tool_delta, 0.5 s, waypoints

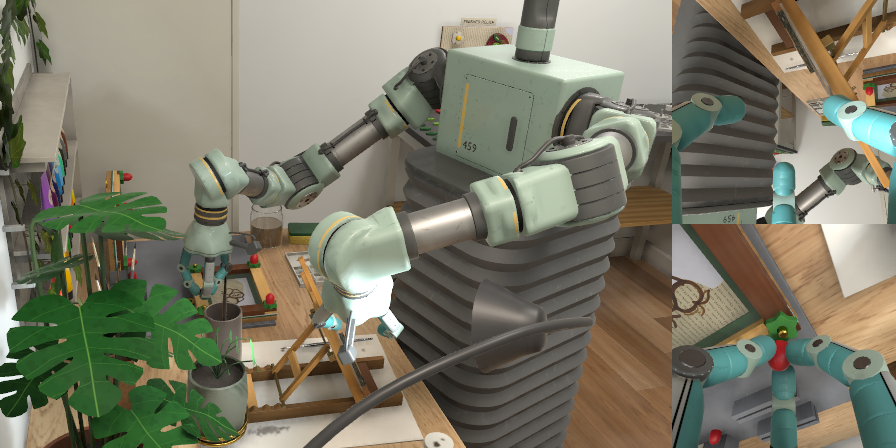R -211 679 1143, -9 100 -2, -70 -8 -71, 10, tips 0 -15 145, 8 5 145, -13 7 145. L 70 528 850, 13 74 65, -91 36 -22, 61, tips 0 39 147, 33 -19 146, -33 -19 146. Base. Camera 763, 3 42 91, 100 -6 0

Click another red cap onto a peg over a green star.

R503499500501501500506t500524485i474484478m528481477 L500500500500500500501t500500500i500500500m500499500 B500500500
